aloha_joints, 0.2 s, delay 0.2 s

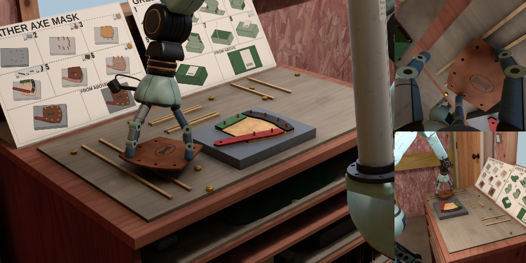R joints -27 33 109 31 32 70, 370 302 71, -11 32 -94, 32 -88 -34, 134, tips 0 -71 149, 69 35 147, -68 35 147. Torso joints 260. Base. Camera -636 973 630, 72 -57 -40, -63 -77 -4
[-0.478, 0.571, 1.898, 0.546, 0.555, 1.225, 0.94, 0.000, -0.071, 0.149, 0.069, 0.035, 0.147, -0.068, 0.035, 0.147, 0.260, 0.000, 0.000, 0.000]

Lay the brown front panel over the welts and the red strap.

[-0.385, 0.574, 1.831, 0.345, 0.794, 0.801, 0.84, 0.000, -0.071, 0.149, 0.057, 0.033, 0.150, -0.057, 0.033, 0.150, 0.260, 0.000, 0.000, 0.000]
